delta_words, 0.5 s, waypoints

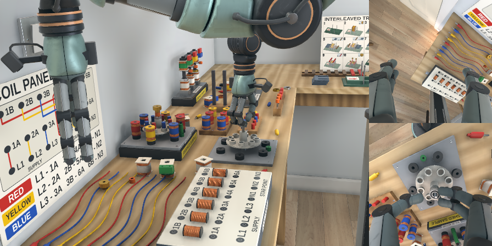R 153 400 1138, 0 100 0, -59 0 -81, 25, tips 0 -21 130, 12 21 131, -12 21 131. L -170 207 579, 0 100 0, -24 0 97, 126, tips 0 75 145, 12 -74 147, -12 -74 147. Base. Camera 1288, -2 32 95, 100 5 0

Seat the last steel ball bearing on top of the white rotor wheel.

R right 1 down 7 away 2 tipaway 0 close 1t500499500i500499500m500500500 L right 0 B500500500
